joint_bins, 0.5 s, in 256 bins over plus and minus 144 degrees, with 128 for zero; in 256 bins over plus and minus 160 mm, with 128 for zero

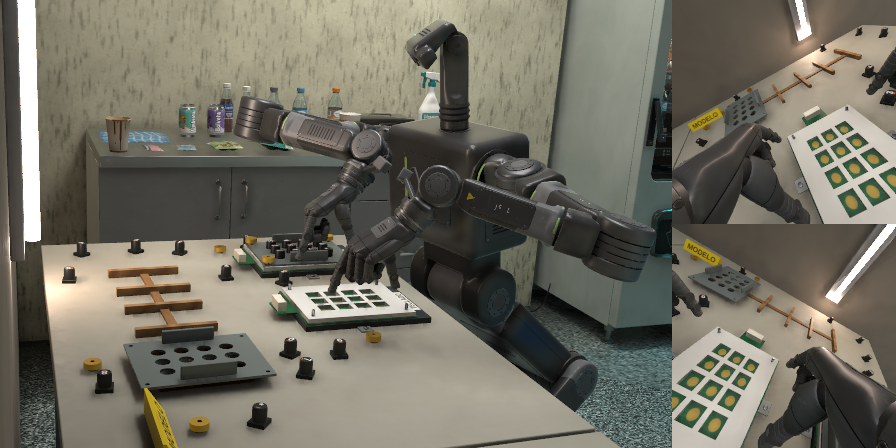R joints 110 12 -91 126 -114 99 -49, 375 40 85, 3 20 -98, 97 -25 -2, 71, tips 15 -12 123, 15 103 125, 6 44 74, -10 40 66, -21 39 60. L joints 78 75 -59 129 80 -67 44, 426 235 85, -7 -21 -98, -97 25 2, 72, tips 15 12 123, 16 -105 124, 7 -44 75, -10 -40 66, -22 -39 60. Torso joints 207. Base. Camera 1304 1399 568, -55 -79 -25, -83 56 6

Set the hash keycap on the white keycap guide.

128 128 128 127 128 128 128 189 128 128 128 128 128 128 128 128 128 128 128 128 128 128 128 128 128 128 128 128 129 127 190 128 128 128 128 128 128 128 128 128 128 128 128 128 128 128 128 134 148 128
